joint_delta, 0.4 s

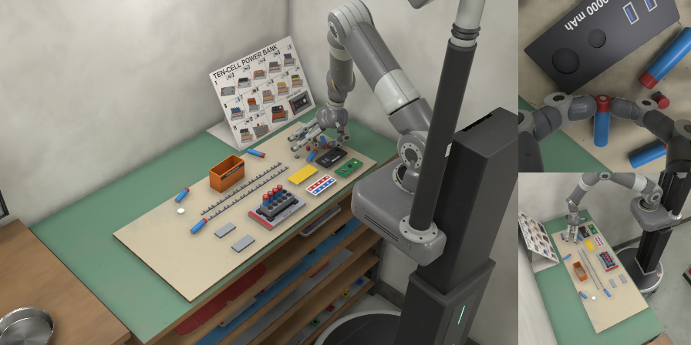R joints 1 51 -26 105 39 42 -131, 572 -165 21, 7 10 -99, 50 85 12, 12, tips 0 -20 158, 30 124 158, 0 15 160, -30 124 158. Torso joints 859. Base. Camera -597 1073 1278, 61 -48 -63, -63 -78 0

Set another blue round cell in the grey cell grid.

R493466482504455582528488t500511495i500486510m500486493r500487510 B500500500
